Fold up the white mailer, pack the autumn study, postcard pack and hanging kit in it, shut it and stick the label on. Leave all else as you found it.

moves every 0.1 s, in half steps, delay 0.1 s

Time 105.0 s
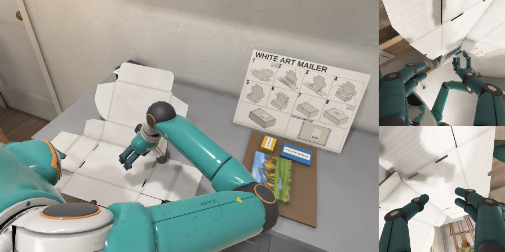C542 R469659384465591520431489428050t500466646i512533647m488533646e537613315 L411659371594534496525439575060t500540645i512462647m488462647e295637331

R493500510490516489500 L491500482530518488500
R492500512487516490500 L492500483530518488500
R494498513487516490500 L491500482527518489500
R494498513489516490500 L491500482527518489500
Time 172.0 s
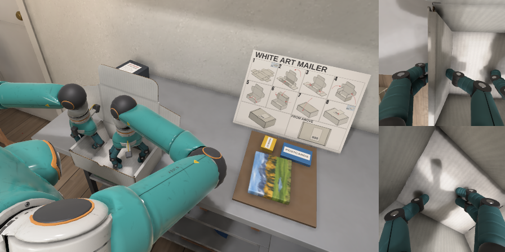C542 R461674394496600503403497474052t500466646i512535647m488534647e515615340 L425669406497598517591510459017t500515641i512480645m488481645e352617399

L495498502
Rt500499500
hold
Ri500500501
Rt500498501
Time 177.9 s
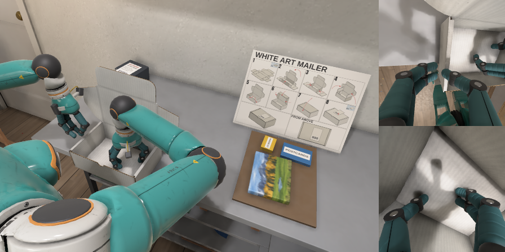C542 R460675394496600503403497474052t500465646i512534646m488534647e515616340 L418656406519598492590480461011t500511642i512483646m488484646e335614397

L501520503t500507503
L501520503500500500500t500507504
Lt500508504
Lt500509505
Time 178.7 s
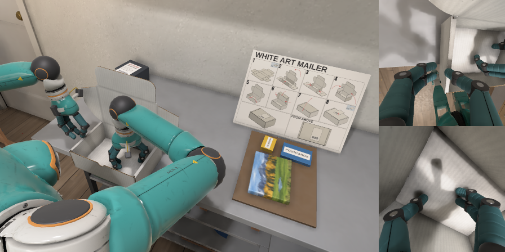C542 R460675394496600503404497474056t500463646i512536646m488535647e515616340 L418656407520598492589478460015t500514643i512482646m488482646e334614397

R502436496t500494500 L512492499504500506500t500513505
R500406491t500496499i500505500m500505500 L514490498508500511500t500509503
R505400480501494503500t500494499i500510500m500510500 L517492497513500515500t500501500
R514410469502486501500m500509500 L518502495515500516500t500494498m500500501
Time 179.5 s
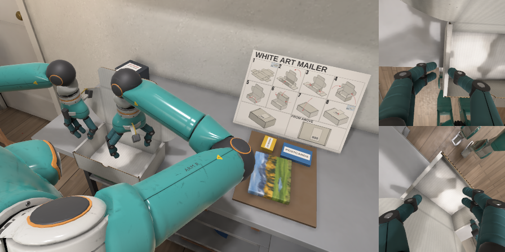C542 R467646383493599508411497455079t500451646i512548646m488548647e527603335 L423656406504600506591499460021t500520646i512482646m488482647e346610402

R541474451508466502500 L498544499t500499500e496514494
R540478452506468501500 L498544499
R524486472504480502500 L500524500
hold
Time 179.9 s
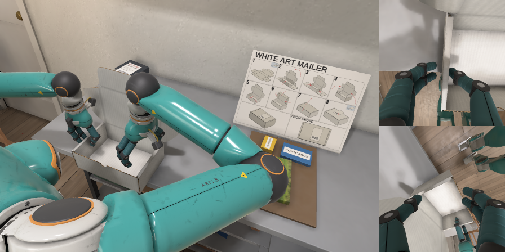C542 R476640372490599512424500435080t500451646i512548646m488548647e538598321 L424665406503600506591500459021t500520646i512482647m488482647e347612401

R502502501 Lt500499499
Lt500495500i500505500m500505500
R500502500 Lt500499500i500506500m500506500
Li500506500m500506500
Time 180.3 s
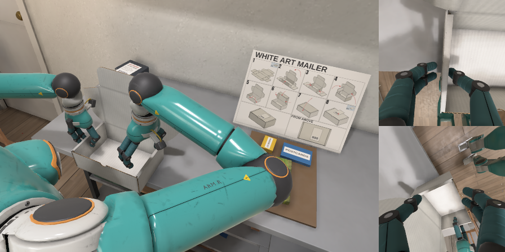C542 R476640372489599512425500434080t500451646i512548646m488548647e539598320 L423665406503600506591500459017t500518646i512484647m488484647e347612401

Li500506500m500506500
L500502500i500506500m500506500
Li500506500m500506500
Li500506499m500506499
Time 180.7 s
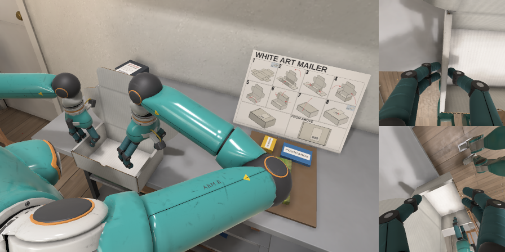C542 R476640372489599512425500434080t500451646i512548646m488548647e539598320 L423665406503600506591500459011t500518646i512491647m488491647e347612401

Lt500495498i500503498m500503498
Lt500492497i500504497m500504497
Lt500489496i500505497m500505497
hold
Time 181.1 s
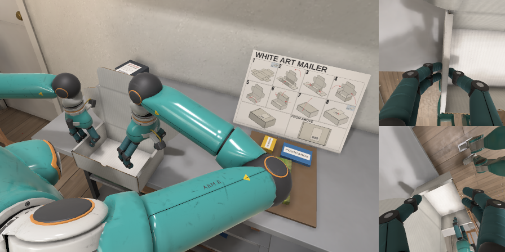C542 R476640372489599512425500434080t500451646i512548646m488548647e539598320 L424665406503600506591500459006t500517645i512493646m488493646e347612401

Lt500492497
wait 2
R538504513499492497500t500492500i500508500m500508500 L527500522
R575506528499484497500t500483500i500516500m500516500 L557500544
R592506534498480499500t500476500i500521501m500519501 L571500551500498500500
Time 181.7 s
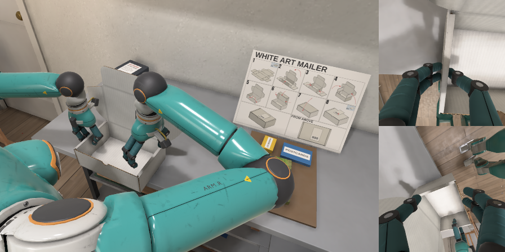C542 R484640375490599511429500430093t500445646i512554647m488554647e541597316 L429665411503600506591500459006t500516645i512494646m488493646e353612402

R590506533497480496500t500480500i500520500m500516501 L569500550
R587504532497480496500m500512500 L565498550
R587504532499480497500m500507499 L564498552
R587506532499480497500i500501500 L567500551
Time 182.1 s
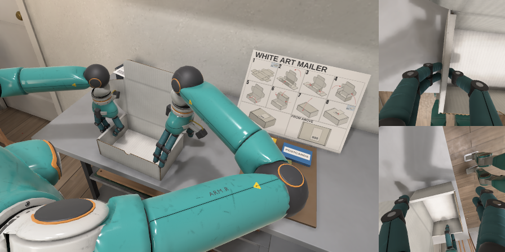C542 R501641382489599507439499421126t500425646i512574647m488572647e543595313 L442665421502600506592500460006t500516645i512494646m488493646e365610402

R587506532500480496500 L567500551503498499500
R587504532500480496500 L567498551
R585504531497482496500 L565498550
R568506525497486496500 L552498540
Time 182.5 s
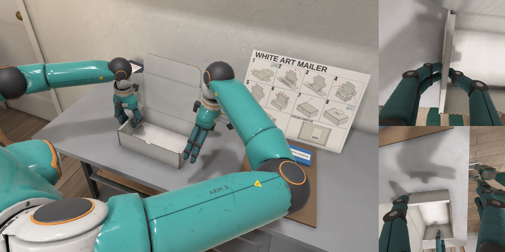C542 R523642389490599504453499412126t500425646i512574647m488574647e543593314 L459665433502600506592500461006t500516645i512494646m488493646e389603399

R552504520499488497500 L540498532
R545502517501488498500 L535498529501498498500
R540502514501490498500 L531498523
R523502508 L518502513
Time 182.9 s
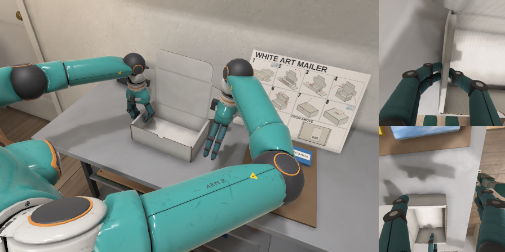C542 R533643393490599503461499408126t500425646i512574647m488574647e541592318 L467665439503600505592499462006t500516645i512494646m488493646e406598391

hold
R500500500
hold
R500500500 L500502500
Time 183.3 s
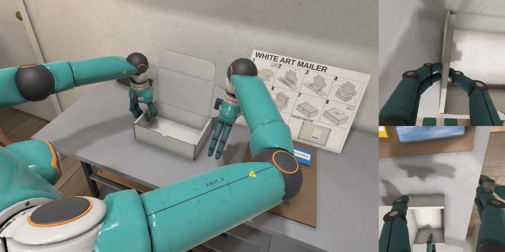C542 R534643394491600503462499408126t500425646i512574647m488574647e541592318 L467665440503600506592499462006t500516645i512494646m488493646e408597389

hold
Lt500494498i500503499m500504498
Lt500498500i500501500m500501500
Lt500501500i500499500m500499500
Lt500502500i500498500m500498500
Lt500504500i500496500m500496500
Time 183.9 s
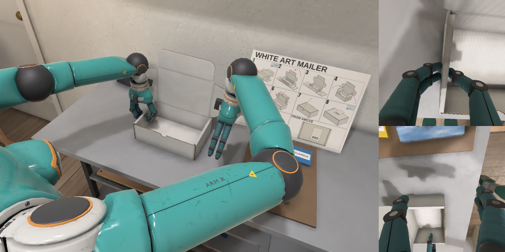C542 R534643394491600503462500408126t500425646i512574647m488574647e541592318 L467665440503600506592500462007t500517645i512493646m488492646e408597389

Lt500504500i500494500m500494500
Lt500505500i500490500m500491500
Lt500502500m500492500
Lt500499500
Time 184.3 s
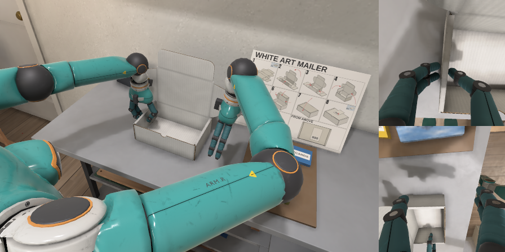C542 R534643394491600503462500408126t500425646i512574647m488574647e541592318 L467665440503600506592500462017t500521645i512487646m488487646e408597389

hold
R501502498499496497500 L500496500
R504504491499484497500 L500482500
R506508483501470498500 L500468500
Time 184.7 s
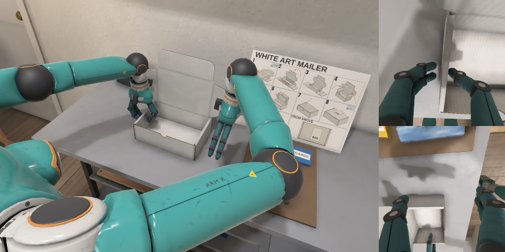C542 R534643394491600503463499407126t500425646i512574647m488574647e541592318 L467665440503600506592500462022t500520645i512482646m488481646e408597390

R507510479501466498500 L499462502
R507508479501466498500 L496464498t500499500
R507508479500464500500 L488466497499500497500t500496499i500503500m500503500
R507510479500464500500 L479470493497500496500t500499500i500499500m500500501
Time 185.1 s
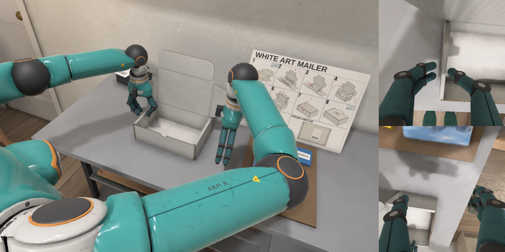C542 R536645390492600502486501401126t500425646i512574647m488574647e543592314 L467657440503600506592499462022t500520645i512481646m488481646e405594393

R505510480501464498500 L470478488494500493500t500497499i500502499m500503499
R505510480501464498500 L463482485493500490500t500501500i500499500m500499500
R507510481501466498500 L457488484492500489500e426524527
R507508481501466498500 L458490485492502489500e431524521
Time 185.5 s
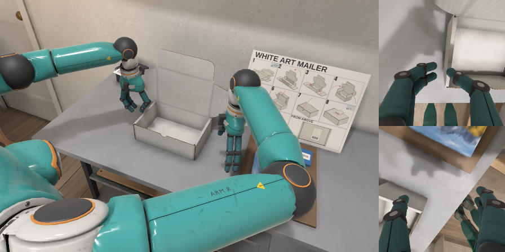C542 R537647385493600500514501401126t500425646i512574647m488574647e545592311 L461652438508600504592494462018t500518645i512483646m488483646e390596400

R507508479501466498500 L457490482493502490500t500501501e432520517
R507510479501466498500 L457490482493500490500
R507508479501464498500 L458488485492500489500
R507510479501464498500 L458490485491500491500
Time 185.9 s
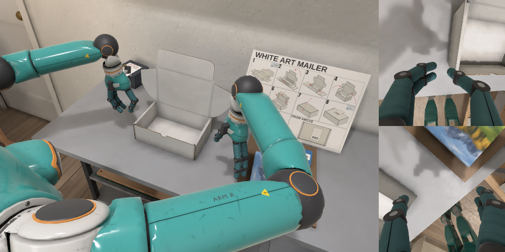C542 R539649380495600500543502410126t500425646i512574647m488574647e546592305 L451649433517598498591483462020t500519646i512482646m488482646e371602404

R507510481501466498500 L459488483492500489500
R507510481500466500500 L459488483493500490500
R507508479500466500500 L459490483493502490500
R507508479501464498500 L459490483492502489500
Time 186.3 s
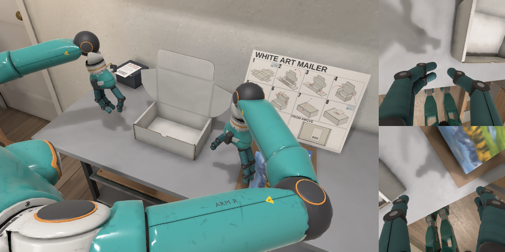C542 R540651376496600499563502422126t500425646i512574647m488574647e547592302 L443646430524597494590476463020t500519646i512482646m488482646e361604405

R505510480501464498500 L458490485492500489500
R507510481501466498500 L458490485493500490500
R507510479501466498500 L459490483493500490500
R508510477501464498500 L459488483492502489500
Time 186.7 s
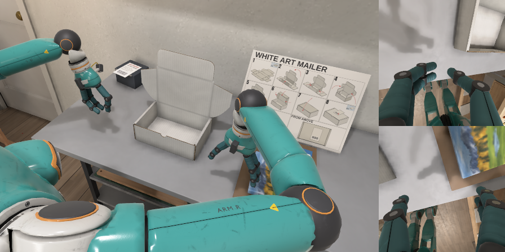C542 R542653372498600499581502442126t500425646i512574647m488574647e548591298 L434644426532594489587467464020t500519646i512482646m488482646e348606403

R507510479501464498500 L459488483492502489500
R506508483501468498500 L463490485493500492500
R503504488500482500500 L477496492495500496500
hold
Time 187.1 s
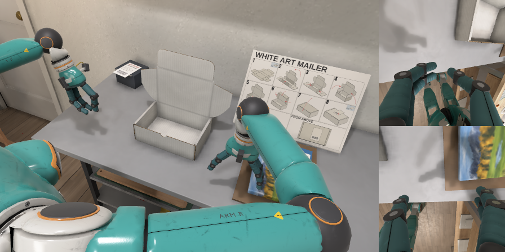C542 R544655367499600500594501465126t500425646i512574647m488574647e549590293 L425641423538591484584458465020t500519646i512482646m488482646e337607400

hold
hold
B502498500
B508492499
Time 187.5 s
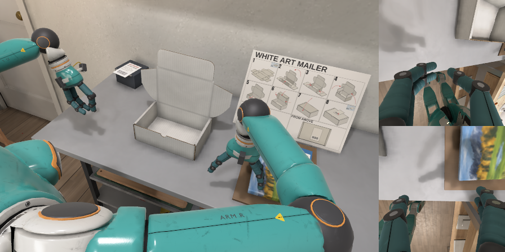C542 R544655367499600500595501467126t500425646i512574647m488574647e549590293 L424641422539591484584458465020t500519646i512482646m488482646e336608400

L502500501 B515485499
B522478499
R505506503 B527473498
B530470498
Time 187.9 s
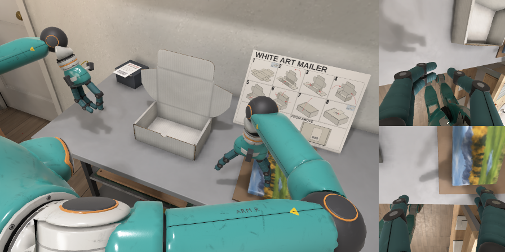C542 R551655370499600500594501467126t500425646i512574647m488574647e557590296 L432641425539590484583457465020t500519646i512482646m488482646e344607403

B532468498
B532468498
B529471498
B525475498
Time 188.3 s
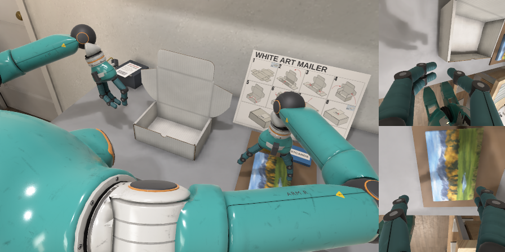C542 R570655376499600500594501466126t500425646i512574647m488574647e575590303 L451641433539591483583458465020t500519646i512482646m488482646e363607411

B519481499
B512489499
B504496500
hold
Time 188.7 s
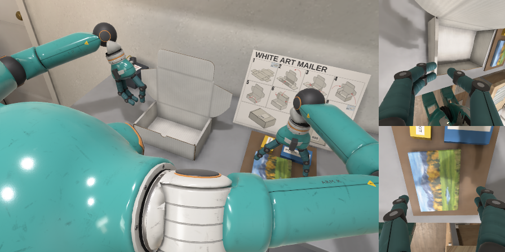C542 R582656381499600500594501466126t500425646i512574647m488574647e586590307 L464641438539591483583458464020t500519646i512482646m488482646e375607417

hold
hold
hold
hold
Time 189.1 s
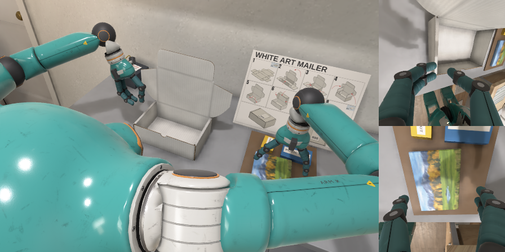C542 R581655381499600500594501466126t500425646i512574647m488574647e586590307 L463641437539591483583458464020t500519646i512482646m488482646e375607416

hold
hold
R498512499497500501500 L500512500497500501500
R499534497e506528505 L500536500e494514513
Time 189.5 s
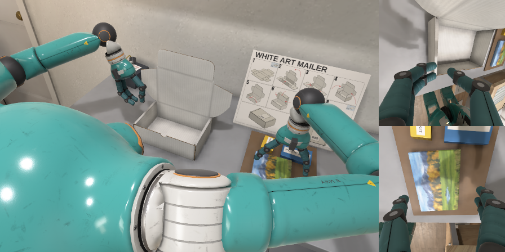C542 R582655381499600500594501466126t500425646i512574647m488574647e586590307 L463641438539591483583458464020t500519646i512482646m488482646e375607416

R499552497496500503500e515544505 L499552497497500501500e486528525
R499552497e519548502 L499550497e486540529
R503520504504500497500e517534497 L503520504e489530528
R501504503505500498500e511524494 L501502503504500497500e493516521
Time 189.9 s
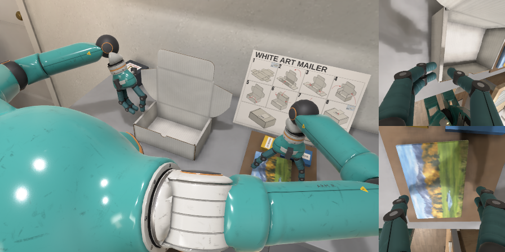C542 R581666380497600497594501466126t500425646i512574647m488574647e589599308 L463652437538591481584458465020t500519646i512482646m488482646e373614420

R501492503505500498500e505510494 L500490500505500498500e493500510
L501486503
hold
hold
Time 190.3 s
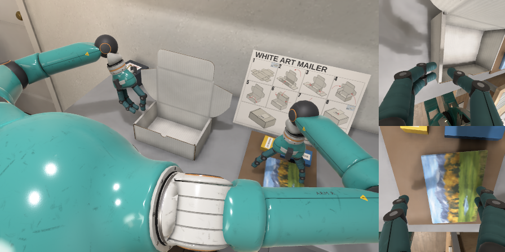C542 R582665381500600501594501466126t500425646i512574647m488574647e590601307 L463650438539591484583458464020t500519646i512482646m488482646e371615423

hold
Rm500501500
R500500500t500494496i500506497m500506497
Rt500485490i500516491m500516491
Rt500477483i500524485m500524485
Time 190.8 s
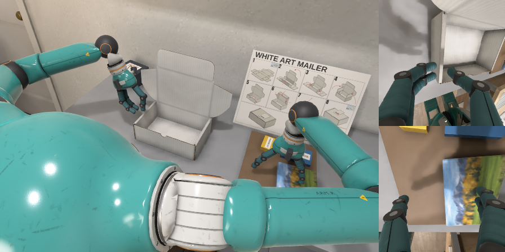C542 R582665381499600500594501466126t500422644i512576646m488577645e590602307 L463651438539591484583458464020t500519646i512482646m488482646e371615423

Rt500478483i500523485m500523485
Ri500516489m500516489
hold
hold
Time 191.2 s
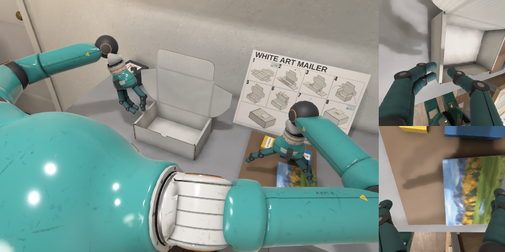C542 R582665381499600500594501466126t500400628i512600631m488600631e590602307 L463651438539591483583458464020t500519646i512482646m488482646e371615423

Ri500500499m500500499
R507500494t500506505i500493504m500493504
R533498476500498500500t500512510i500486508m500486508
R557496458t500512510i500488507
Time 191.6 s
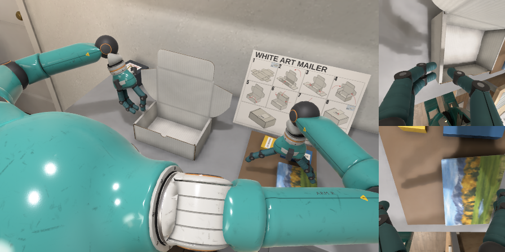C542 R583665380499600500594501466126t500400628i512599631m488599631e590601306 L463651438539591483583458464020t500519646i512482646m488482646e371615423

R565496451498498499500t500513510i500489507m500488507
R558498456498498499500t500506505i500493505m500494505
R532498478500498500500t500506504i500495504m500496503
Rt500504502i500495503m500496503
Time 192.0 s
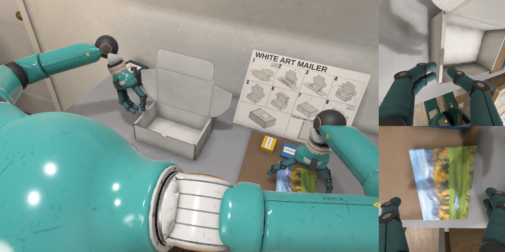C542 R596664370500600500595500468126t500413639i512586639m488587639e590595298 L463651438539591483583458464020t500519646i512482646m488482646e371615423

Rt500505503m500498501
Rt500501501i500498501
Rt500501501i500498501m500499501
Rt500499499i500500501m500498501
R498502499
hold
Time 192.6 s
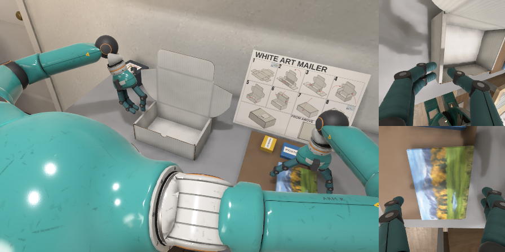C542 R596664370500600500595500468126t500417641i512582642m488584641e590595297 L463651438539591483583458464020t500519646i512482646m488482646e371615423

hold
R500512500
R498522499 L500504500
R498526499 L496522500498502499500
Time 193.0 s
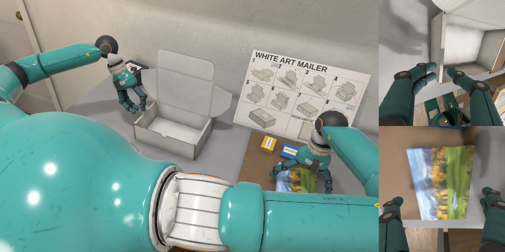C542 R596665370500600500595500468126t500416640i512583642m488582641e590595297 L463651438539591483583458464020t500519646i512482646m488482646e371615423

R500526500 L494538499
R500526500 L496538500500502500500
R500524500 L500526500
R500516500 L500514500
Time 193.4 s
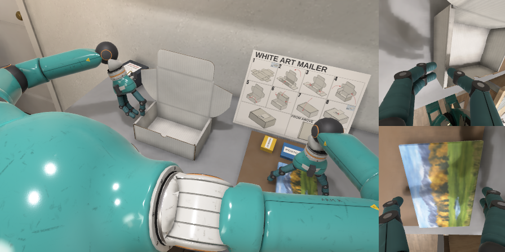C542 R596671370500600500595500468126t500416640i512583642m488582641e590598298 L462657438539590482583457463020t500519646i512482646m488482646e370618422

hold
Lt500499500
Rt500503502i500492504m500497502
Rt500511505i500484504m500490505
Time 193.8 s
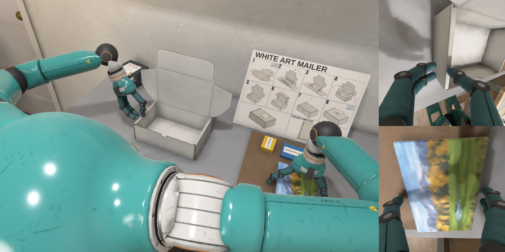C542 R596673370500600500595500468126t500416640i512583642m488582641e590599298 L462658438540590482582457463021t500520646i512482646m488482646e370618421

Rt500511505m500490505
Rt500510504i500489502m500490504 Lt500498500
Ri500501501m500491502
Rt500493498
